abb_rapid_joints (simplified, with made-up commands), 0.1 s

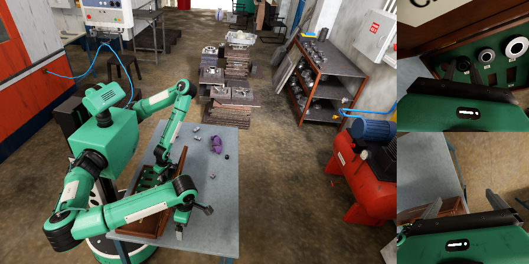R joints 127 53 -113 92 -68 97 -145, 591 -363 1079, 0 0 -100, 0 -100 0, 110. L joints 125 5 -131 132 98 -41 87, 339 32 822, -1 0 -100, -40 -92 0, 33. Torso joints 529. Base. Camera 728 -819 1899, -17 77 -62, 97 24 4
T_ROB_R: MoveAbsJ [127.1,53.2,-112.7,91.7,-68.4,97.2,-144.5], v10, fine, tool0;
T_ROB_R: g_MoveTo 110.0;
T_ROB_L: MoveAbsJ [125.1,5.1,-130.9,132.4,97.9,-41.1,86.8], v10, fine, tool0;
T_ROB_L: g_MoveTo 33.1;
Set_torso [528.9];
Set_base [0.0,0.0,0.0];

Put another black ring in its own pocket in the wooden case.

T_ROB_L: MoveAbsJ [124.3,4.4,-131.6,132.2,96.3,-40.5,87.9], v50, fine, tool0;
T_ROB_L: g_MoveTo 26.2;
